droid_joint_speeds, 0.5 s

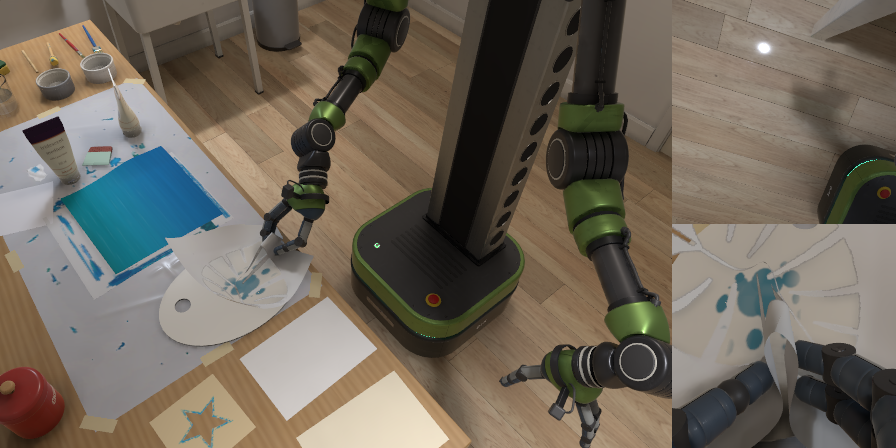R joints -24 3 79 49 -35 54, 606 25 33, 80 8 -59, 14 -99 6, 9, tips 0 -14 145, 12 12 146, -12 13 146. L joints 54 25 62 34 -109 51, 431 591 27, 9 2 -100, 21 -98 0, 126, tips 0 75 145, 12 -74 147, -12 -74 147. Torso joints 648. Camera 912 640 918, -38 -51 -77, -79 61 -1

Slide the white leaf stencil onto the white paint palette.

[0.00, 0.00, 0.00, 0.00, 0.00, -0.01, 0.93, 0.000, 0.000, 0.000, 0.000, 0.000, 0.000, 0.000, 0.000, 0.000, 0.00, 0.00, 0.00, 0.00, 0.00, 0.00, 0.00, 0.000, 0.000, 0.000, 0.000, 0.000, 0.000, 0.000, 0.000, 0.000, 0.000]
